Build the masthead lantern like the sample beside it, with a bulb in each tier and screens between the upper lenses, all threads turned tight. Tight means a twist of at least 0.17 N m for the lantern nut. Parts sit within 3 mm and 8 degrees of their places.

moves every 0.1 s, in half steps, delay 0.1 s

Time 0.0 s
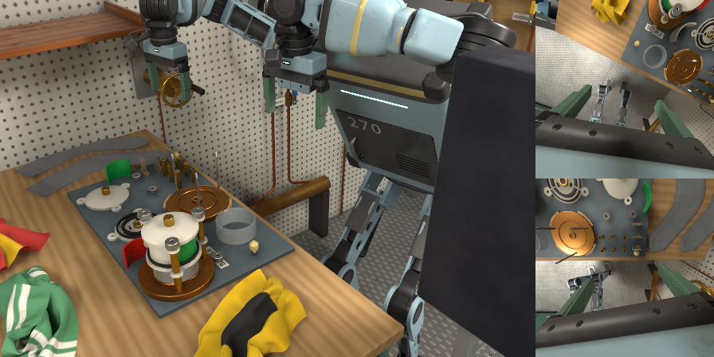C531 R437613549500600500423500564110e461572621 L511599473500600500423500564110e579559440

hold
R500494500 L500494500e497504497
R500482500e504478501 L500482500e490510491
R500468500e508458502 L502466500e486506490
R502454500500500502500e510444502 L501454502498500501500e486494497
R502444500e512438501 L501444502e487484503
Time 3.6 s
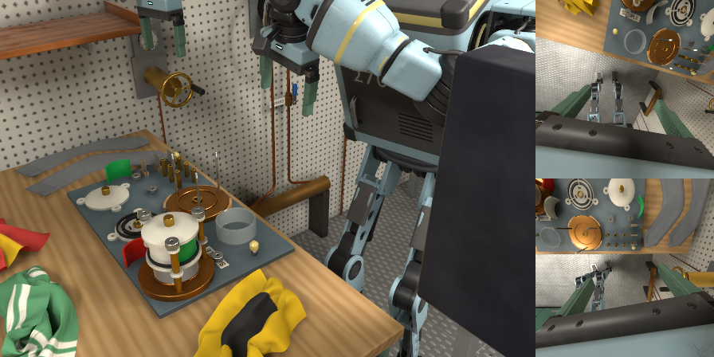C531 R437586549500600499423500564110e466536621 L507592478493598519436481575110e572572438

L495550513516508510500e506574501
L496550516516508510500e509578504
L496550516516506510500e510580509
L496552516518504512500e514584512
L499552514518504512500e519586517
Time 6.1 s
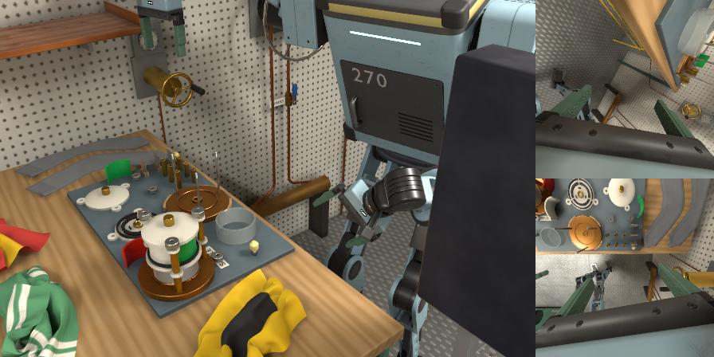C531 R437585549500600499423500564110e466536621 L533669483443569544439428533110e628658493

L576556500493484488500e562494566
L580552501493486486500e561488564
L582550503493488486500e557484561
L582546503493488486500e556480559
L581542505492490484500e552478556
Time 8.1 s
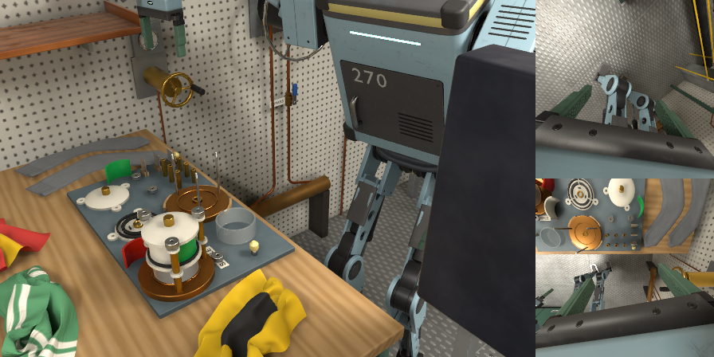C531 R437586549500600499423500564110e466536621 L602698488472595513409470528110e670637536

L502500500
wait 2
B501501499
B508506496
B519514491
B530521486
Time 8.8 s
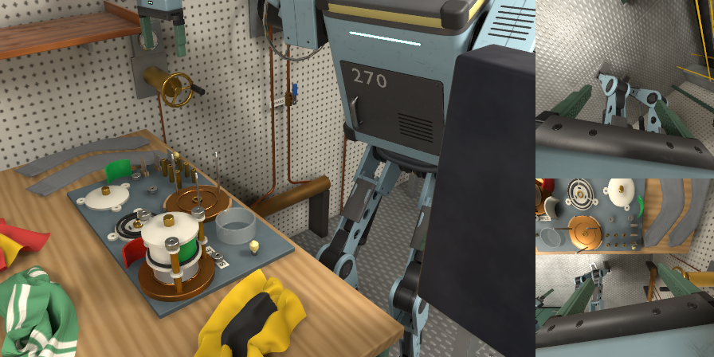C531 R437585549500600499423500564110e466536620 L603698487474596512409471529110e670637535

B538526483
B542529481
B540529481
B535525484
B526519488
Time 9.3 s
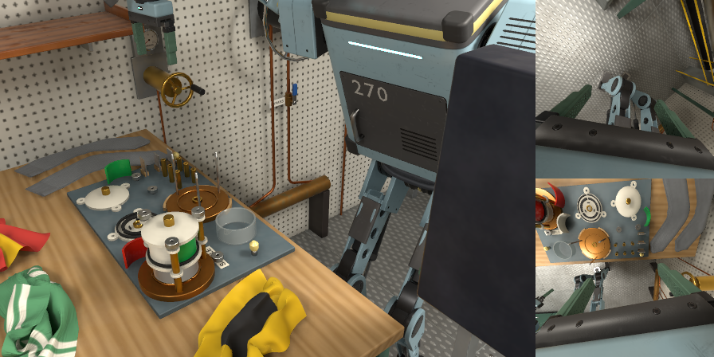C531 R434586534500600500428500569110e468536604 L596698462475596515411471535110e667637506

B515511493
hold
hold
hold
hold
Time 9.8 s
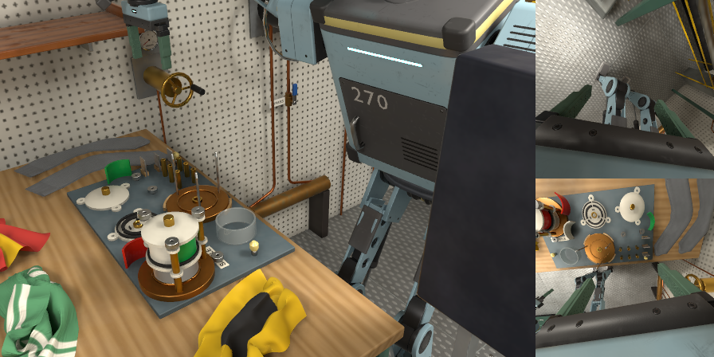C531 R433586529500600500429500571110e469536597 L594698452475596515412471537110e665637495

hold
hold
hold
hold
R500500502
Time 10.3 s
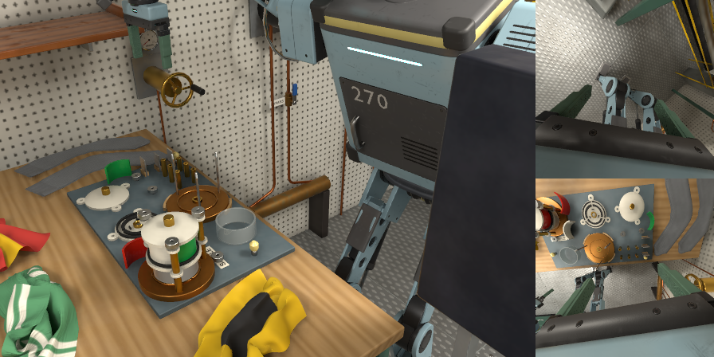C531 R433586529500600499429500571110e469536597 L594698453475596515412471537110e665637495

R499502504
R497502510
R495504518500502502500e506504511
R494506525e510504516
R494508529e509508520
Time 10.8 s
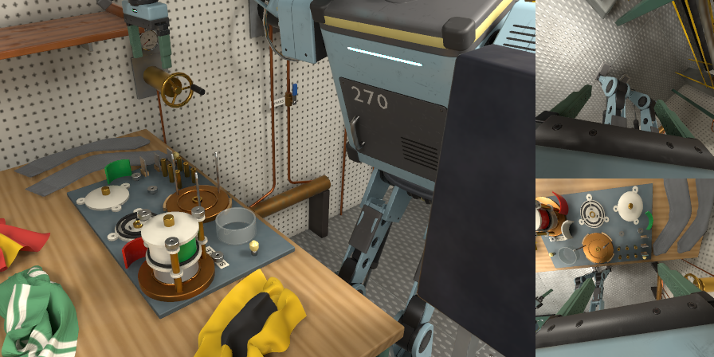C531 R433586531499600499430500571110e469537599 L594698452475596515412471537110e665637495

R493510531502502500500e509512522
R493514535e511514524
R494518538e512518528
R494520540500500502500e514520530
R496524538e512524528
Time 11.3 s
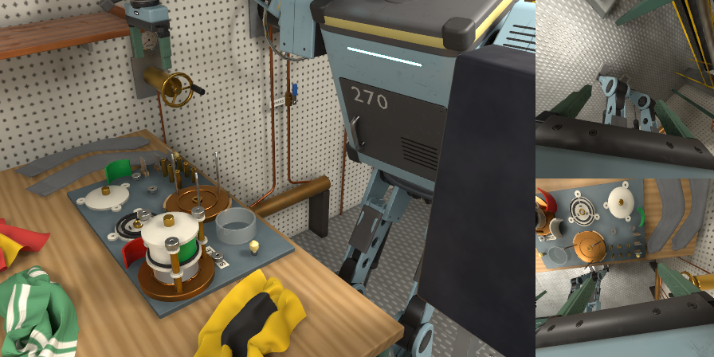C531 R431589540499600500431499572110e472541605 L594698452475596515412471537110e665637495

R499528536500498500500e512528528
R499532534e510530526
R502534531500496498500e508534525
R504536525498494498500e505538521
R505538519498492498500e503540519
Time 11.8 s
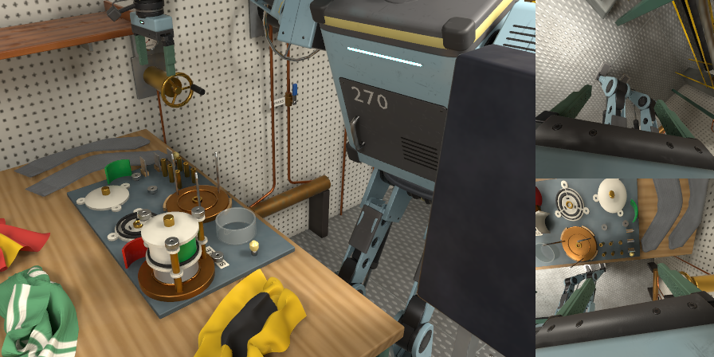C531 R431597549499600499429499571110e475549613 L594698453475596515412471537110e665637495

R506540513500490498500e500540514
R507540507500490498500e497540510
R508540501499488496500e495540507
R508536497500486498500e493538505
R509534491500486498500e492534501
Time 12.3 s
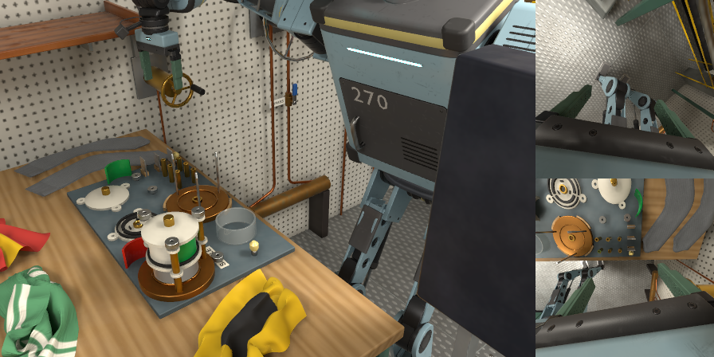C531 R432608552501600498423502564110e475559616 L594698452475596515412471537110e665637495

R510532487500486500500e490530497
R510532485500484500500e490532497
R509524483500484500500e489528494
R507522483502484500500e487526492
R507518483502486500500e489518492
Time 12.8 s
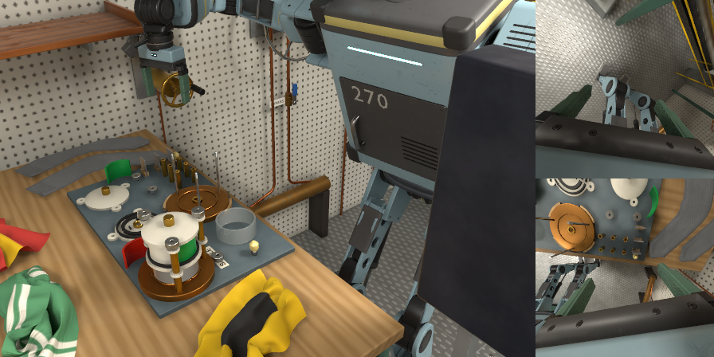C531 R435616549502600498415503553110e473568616 L594698452475596515412471537110e665637495

R507516483500488502500e491516495
R504514484500488502500
R502510486502488502500
R504508488502490500500
R503506490500494500500
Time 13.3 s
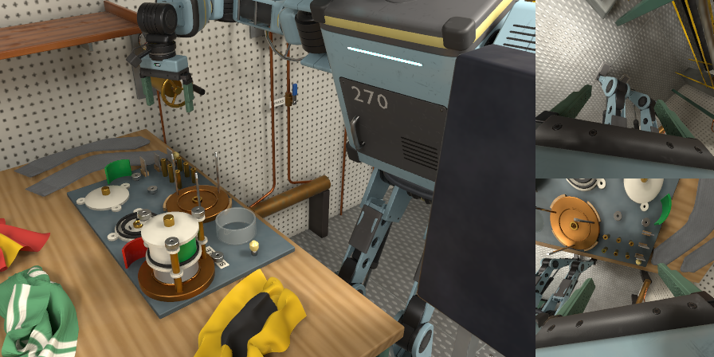C531 R436620545500600500409501542110e470572613 L594698453475596515412471537110e665637495

R503504494500496500500
hold
hold
hold
R497510508498506502500
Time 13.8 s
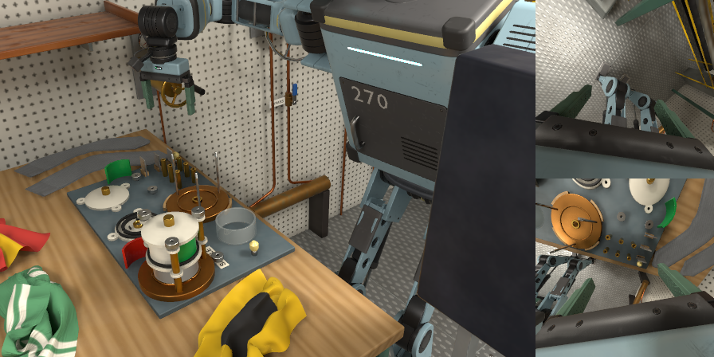C531 R436621543500600500408500538110e469572613 L594698452475596515412471537110e665637495

R495520518495514503500e517496519
R493538533491528507500e537494536
R490554543486540510460e550484544
R486568551484544510460e554476542
R487572549486542510460e546480533
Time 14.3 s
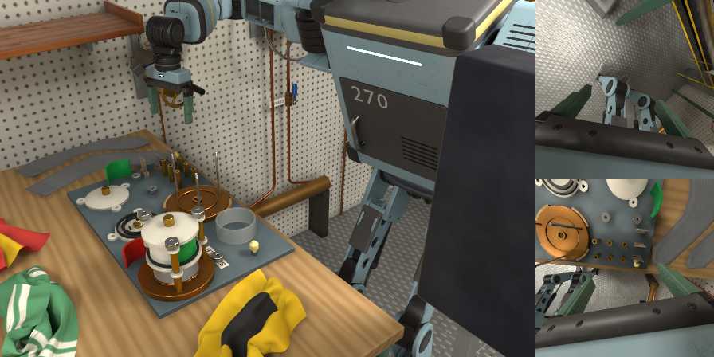C531 R434631551494600493419499559102e476570619 L594698452475596515412471537110e665637495

R488574539488536510460e531490521
R492574529491526509460e518494513
R495574519495516505467
R496562512497510504500
R499548506
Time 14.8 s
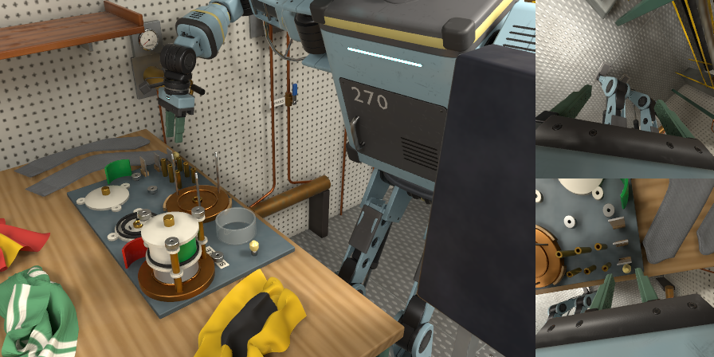C531 R432651559485598487437500578033e483568624 L594698452475596515412471537110e665637495

R500530502
R500514500
hold
hold
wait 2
R500514500500502500500
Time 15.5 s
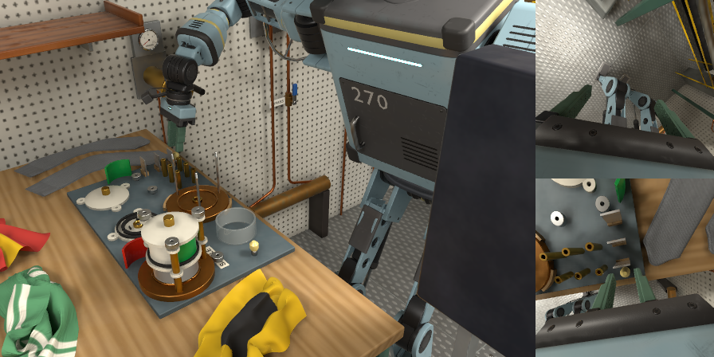C531 R432656559484598487438500578033e481568622 L594698452475596515412471537110e665637495

R500528500500504500500
R500534500
R500530500
R500518500
hold
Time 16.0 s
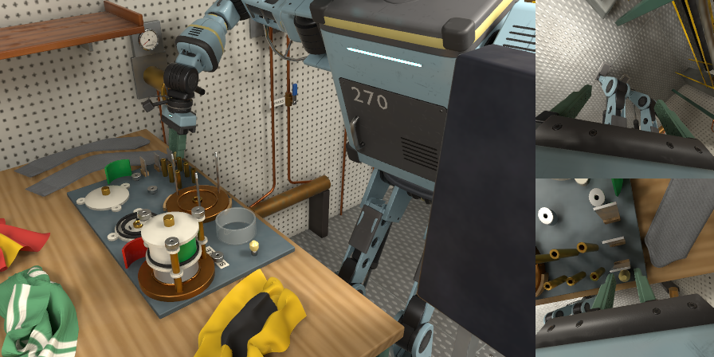C531 R432663559484598487439500579033e478570621 L594698452475596515412471537110e665637495

hold
R500500500500500500482
hold
hold
hold
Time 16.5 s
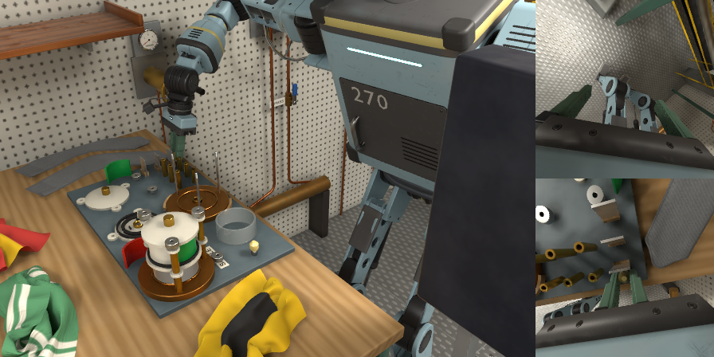C531 R432663559484598488439500579018e478570621 L594698452475596515412471537110e665637495

hold
R500500500500500500496
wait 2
R500484500
R500462498
R505434491
R512416475e518494513
R522426449e500506500
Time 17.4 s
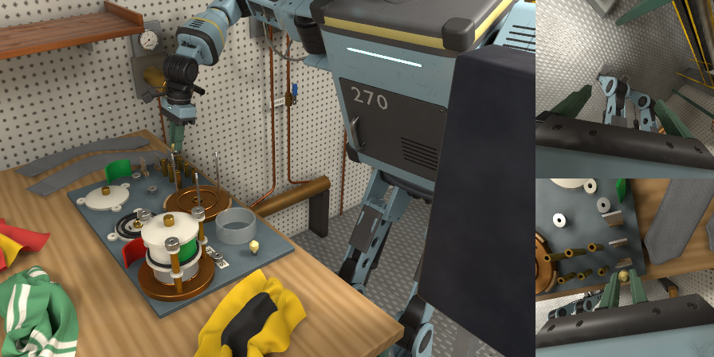C531 R433653558484598488439500579018e481568622 L594698453475596515412471537110e665637495

R532450420
R541484401
R542502395
R546518396
R546518396
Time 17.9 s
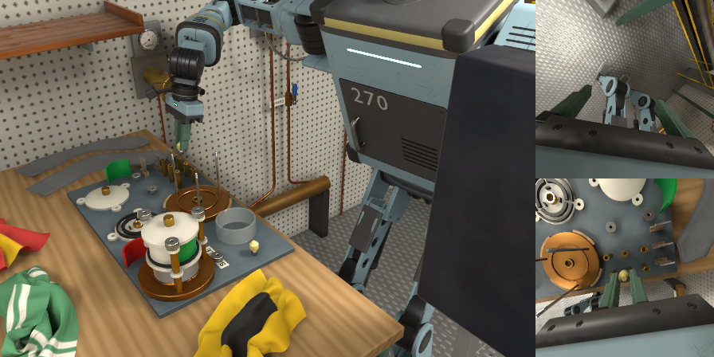C531 R442645535484598488439500579018e472573616 L594698452475596515412471537110e665637495

R546518396498500500500
R544520397e441542408
R540524405e449538408
R532528422e462532416
R521534455e479528448
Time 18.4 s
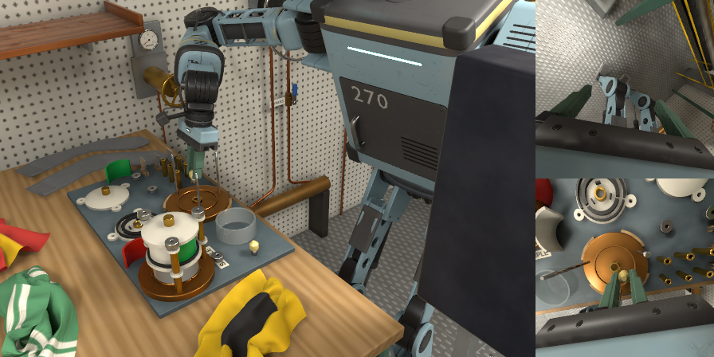C531 R453651508484598487439500579018e456585594 L594698452475596515412471537110e665637495

R509528483
R502518498
hold
R500500500
hold
hold
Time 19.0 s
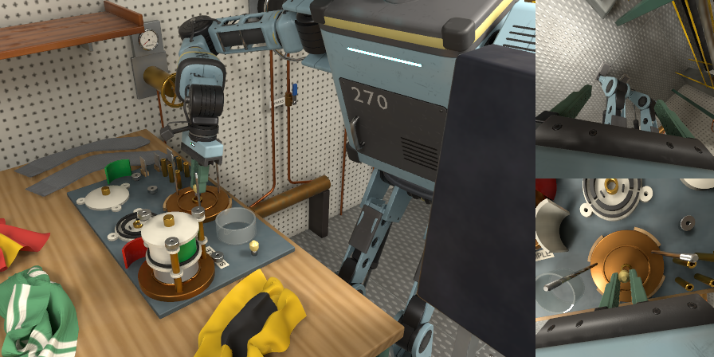C531 R455656504484598487439500579018e453589587 L594698453475596515412471537110e665637495

hold
R498502500
R498504502
R498506502502500500500
R496508501
R496508499
R500510500
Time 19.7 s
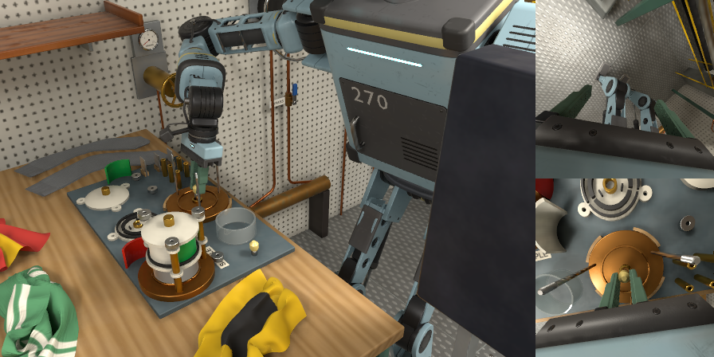C531 R454657505484598488439500579018e453589586 L594698452475596515412471537110e665637495

R502510500
R500508500
R500506500
R500506498
hold
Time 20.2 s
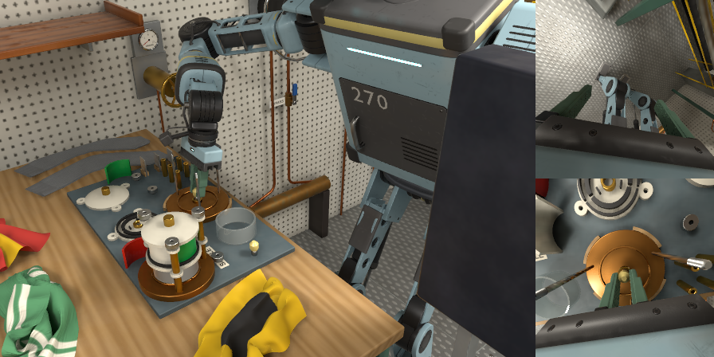C531 R454659505484598488439500579018e453590586 L594698452475596515412471537110e665637495

R500502500
hold
hold
R500500500500500500510
hold
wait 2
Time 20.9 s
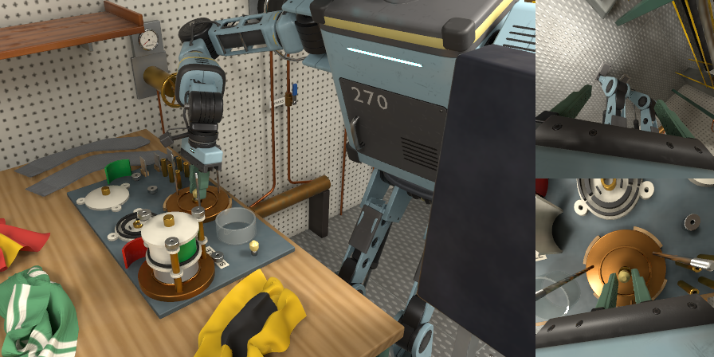C531 R454660504484598488439500579025e453590586 L594698452475596515412471537110e665637495

R500492500
R500478500
R496462514500512498500
R491450535503532492500
R484460564506558489500
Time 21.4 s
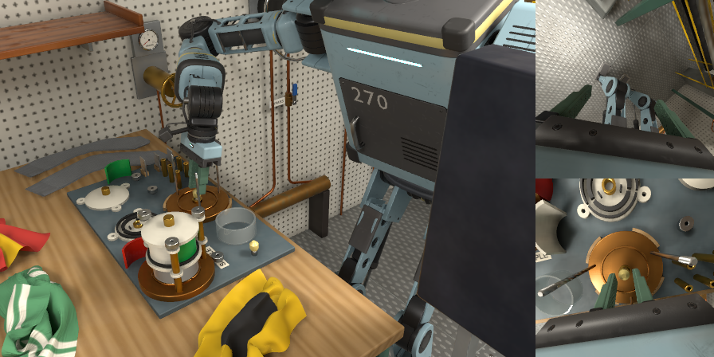C531 R454655505484598488442500581028e453589587 L594698452475596515412471537110e665637495

R481490588507580483500
R479510598505590481500
R478514592503586480500
R484514570500568486500
R490516541499540492500
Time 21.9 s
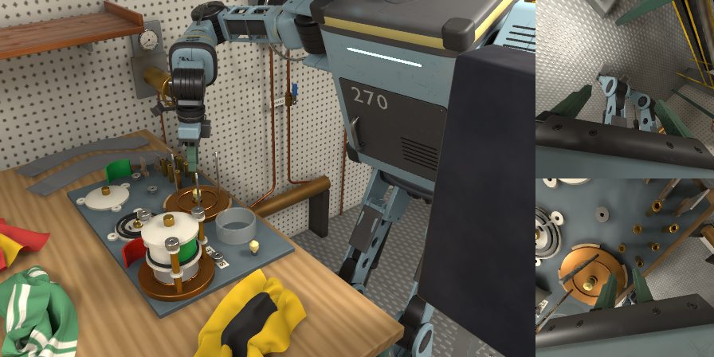C531 R449652527496600500507501600028e460582602 L594698453475596515412471537110e665637495

R497514518501518496500
R499506506
hold
hold
hold
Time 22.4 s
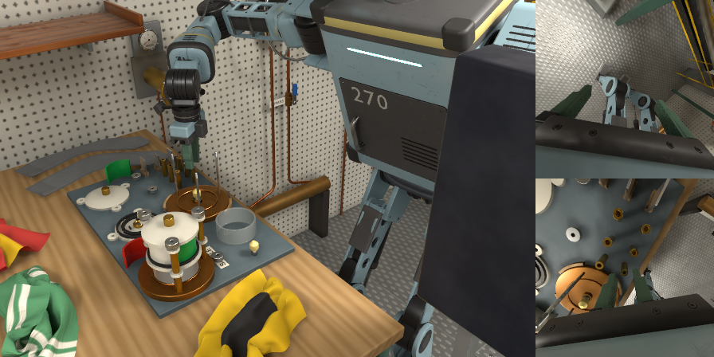C531 R448655533500600500526500596028e463580606 L594698452475596515412471537110e665637495

hold
R500510500
R500522500
R500524500
R500520500
R500512500
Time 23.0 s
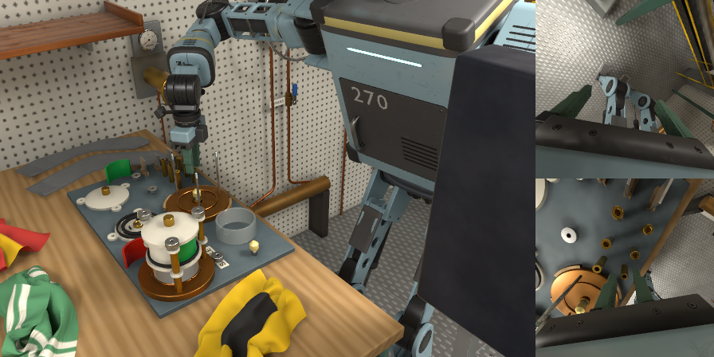C531 R448658533500600500526500597028e463581605 L594698452475596515412471537110e665637495

hold
hold
R500500500498500500481
hold
R500500500500500500500
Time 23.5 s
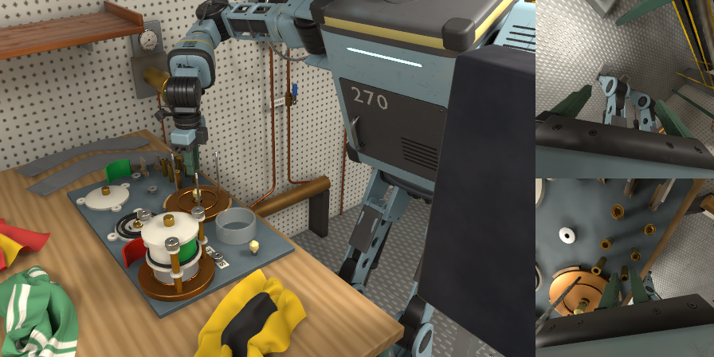C531 R448660533500600499526501597014e463581605 L594698452475596515412471537110e665637495

hold
hold
R500500500500500500495
R500500500500500500504
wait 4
R500486500
R500468500
R500440498
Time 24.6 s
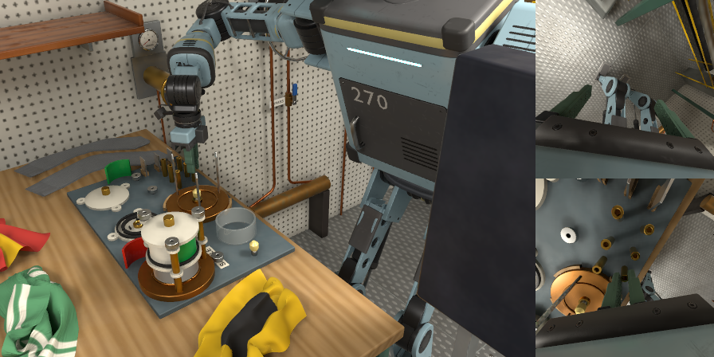C531 R448658533500600499526501597013e463581605 L594698452475596515412471537110e665637495

R499416496
R494404485
R490402472
R483414451
R478428432e457506435
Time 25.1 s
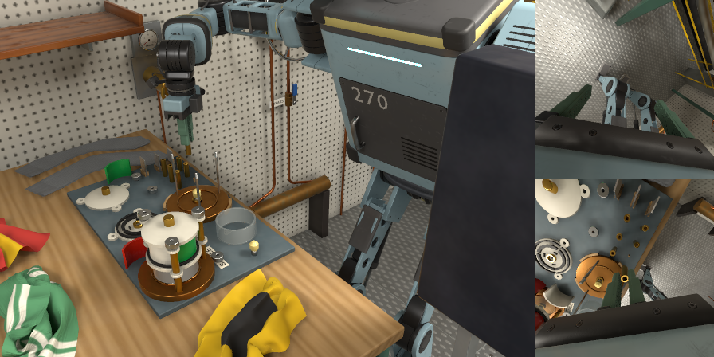C531 R446635529500600499526501597013e463578606 L594698453475596515412471537110e665637495

R475448424e455504425
R476464430
R485490453
R492502475
R497506492
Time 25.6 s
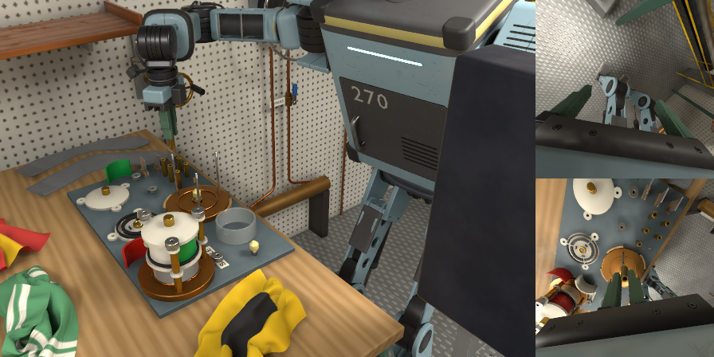C531 R441625513500600500526500597013e453579589 L594698452475596515412471537110e665637495

hold
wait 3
R500502502
R498506502
R498508502
R498508502
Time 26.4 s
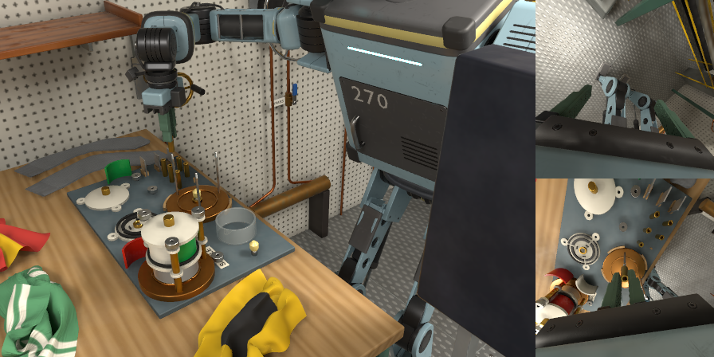C531 R441626512500600500526501597013e453580588 L594698452475596515412471537110e665637495

R500510500
R500510500
R500510500
R500508500
hold
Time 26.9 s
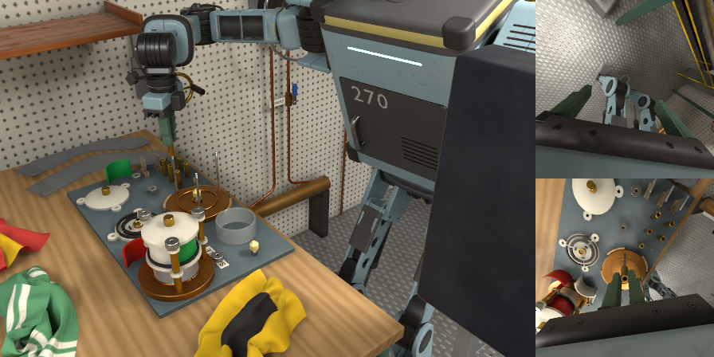C531 R440628512500600499526501597013e453581588 L594698452475596515412471537110e665637495

hold
R500500500
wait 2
R500514500
R500532500
R500548500
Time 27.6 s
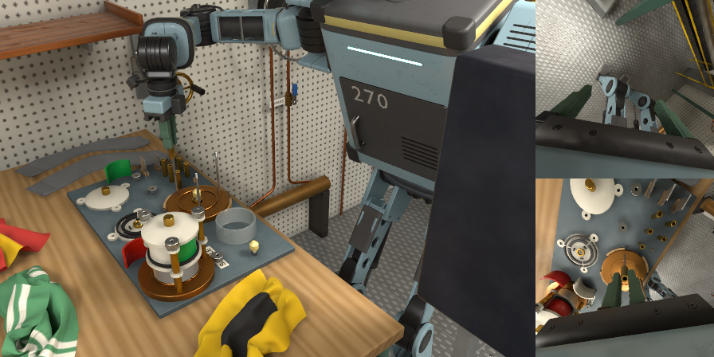C531 R440631512500600500526500597013e453581589 L594698452475596515412471537110e665637495

R500558500
R500562500
R500560500
R500560500
R500560502
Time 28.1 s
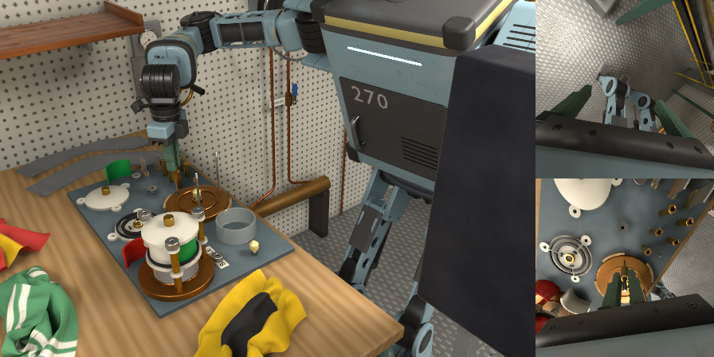C531 R440647512500600500526500597013e453585588 L594698452475596515412471537110e665637495

R500548500
R500534500500500500510
R500518500
hold
hold
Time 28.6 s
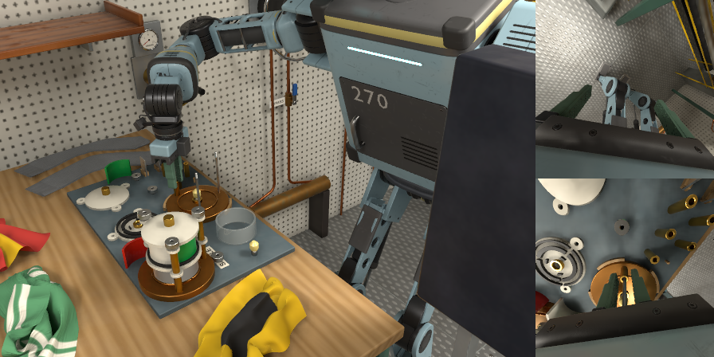C531 R440656512500600500526500597023e453589587 L594698452475596515412471537110e665637495

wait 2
R500486500
R500468500
R500440500
R500418500e497470504
R501404504
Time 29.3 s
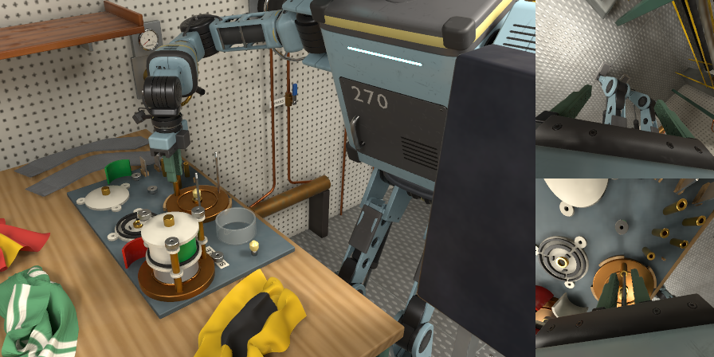C531 R440650512500600499526501597023e453587588 L594698452475596515412471537110e665637495

R500408516
R501444549
R502486581500500500505
R504518598
R504536596
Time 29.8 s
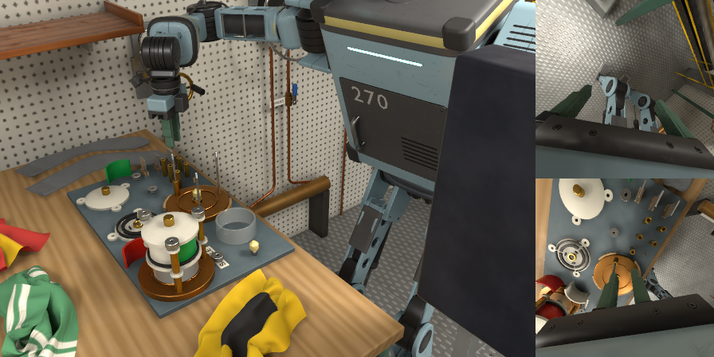C531 R441632522500600499526501597024e458579598 L594698452475596515412471537110e665637495

R504552580
R503564559
R501570533
R500568514
R500552502
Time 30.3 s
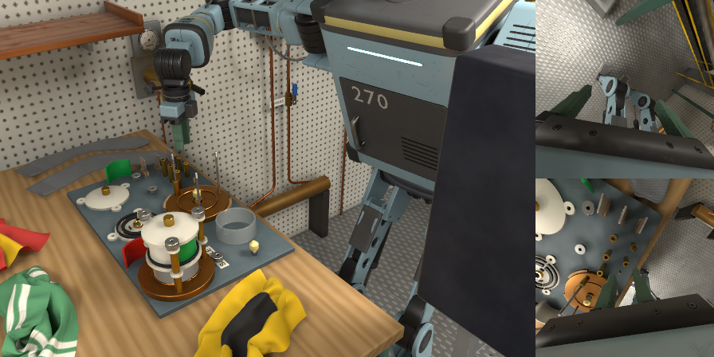C531 R442647540500600499526501597028e468575611 L594698453475596515412471537110e665637495

R500532500
R502516500
hold
hold
hold
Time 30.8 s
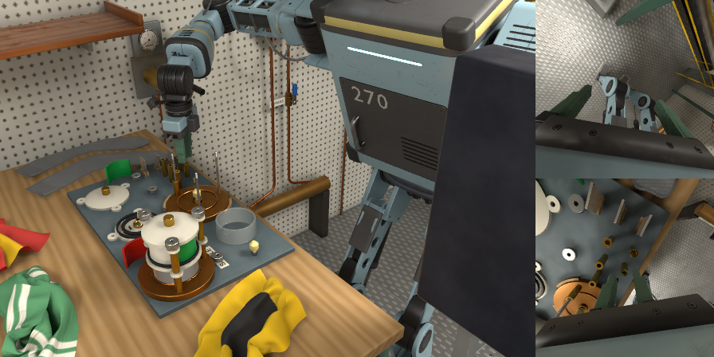C531 R442655541500600499526501597028e467577610 L594698452475596515412471537110e665637495

hold
R500510498
R500520498
R500524500
R500520500
R500512500
R500504500
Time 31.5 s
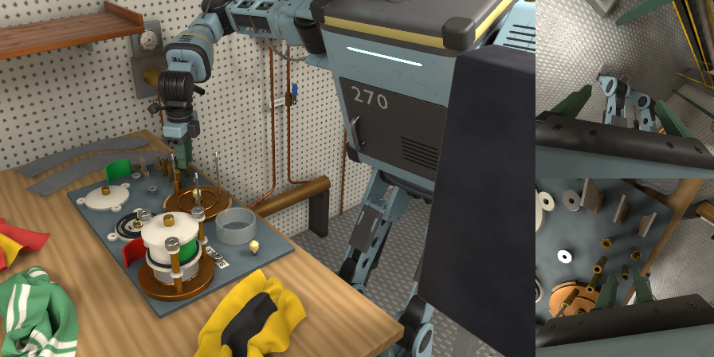C531 R442659540500600499526501597028e466578609 L594698452475596515412471537110e665637495

hold
R500500500500500500481
hold
hold
hold
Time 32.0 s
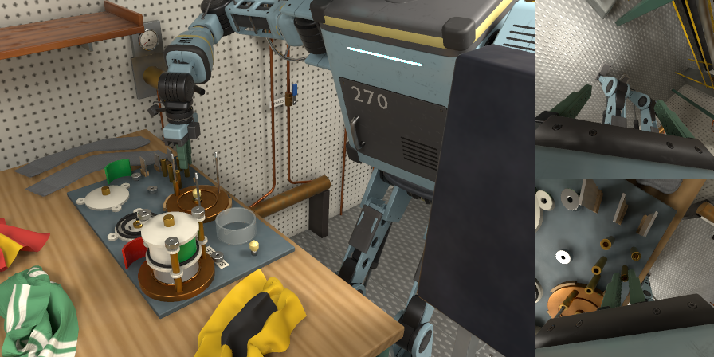C531 R442660540500600499526501596013e466578609 L594698452475596515412471537110e665637495

hold
R500500500500500500495
R500500500500500500504
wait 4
R500486500
R500470500
R503444496
R509422491
R519412479
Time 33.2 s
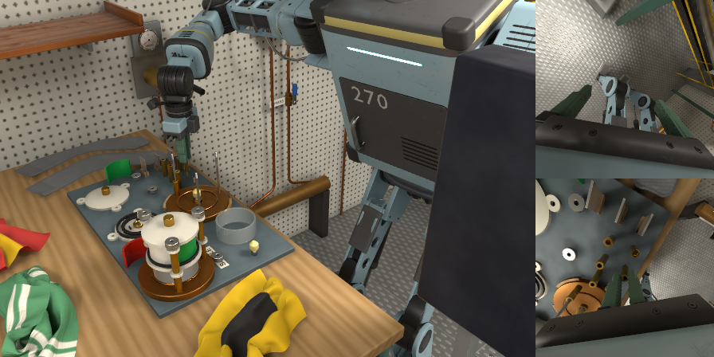C531 R442655540500600499526501597013e467576610 L594698452475596515412471537110e665637495

R532416464
R546428450
R555442439
R563454432
R563460430e456514439
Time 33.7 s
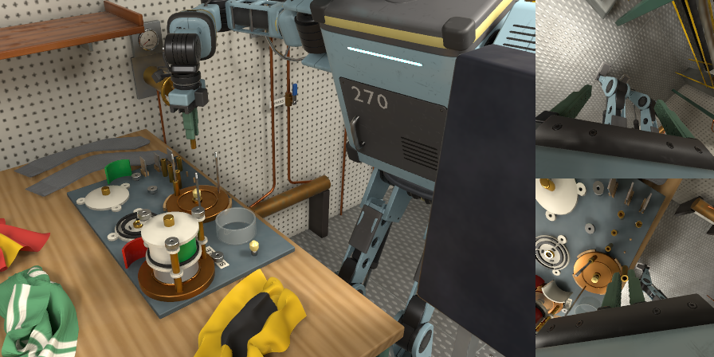C531 R452633530499600499526501597013e463577606 L594698453475596515412471537110e665637495

R558466436e459508435
R548472447e465506436
R534490465
R517502482
R507504493
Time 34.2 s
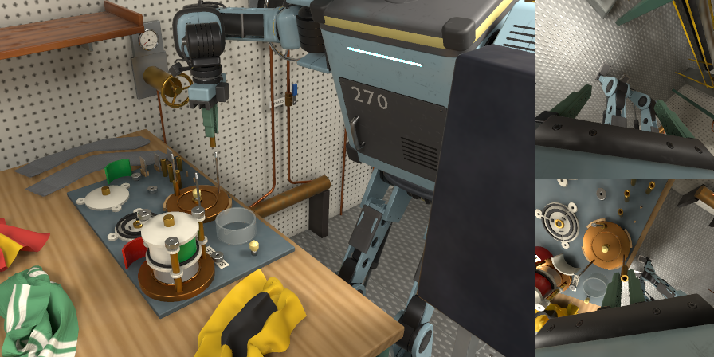C531 R465625515499600500526500597013e454580591 L594698453475596515412471537110e665637495

R502504498
hold
hold
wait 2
R500504500
R500508498
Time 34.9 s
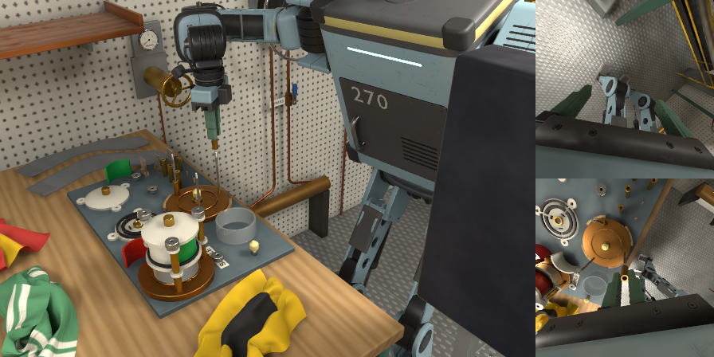C531 R466626514500600500526501597013e453580590 L594698452475596515412471537110e665637495

R500510498
R500510500
R500512500
R500510500
R500508500
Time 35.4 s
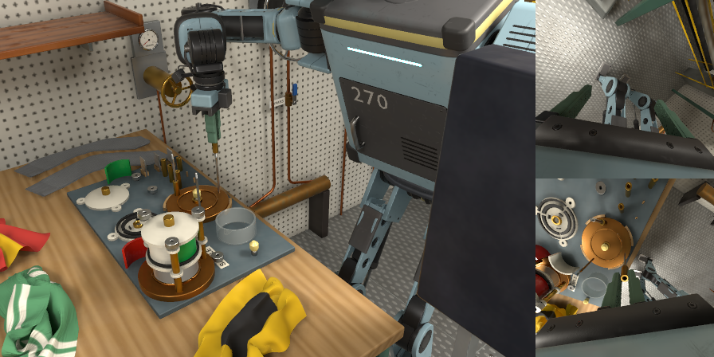C531 R466628514500600500526501597013e453581590 L594698452475596515412471537110e665637495

hold
R500502500
hold
hold
R500514500
R500532500
